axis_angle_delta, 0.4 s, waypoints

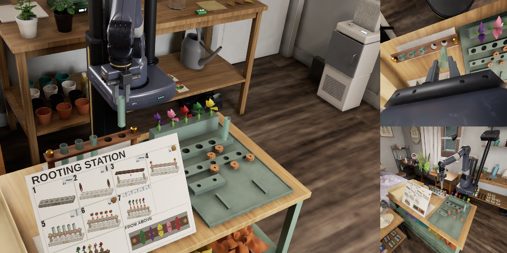R 420 -201 247, -2 1 -100, -1 100 1, 24. Base. Camera 1536 -715 1019, -67 47 -58, 53 85 8

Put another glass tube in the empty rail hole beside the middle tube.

position: -1.1 -4.2 -2.8; rotation: -0.97 0.25 -0.03 0.3; gripper: 0.0
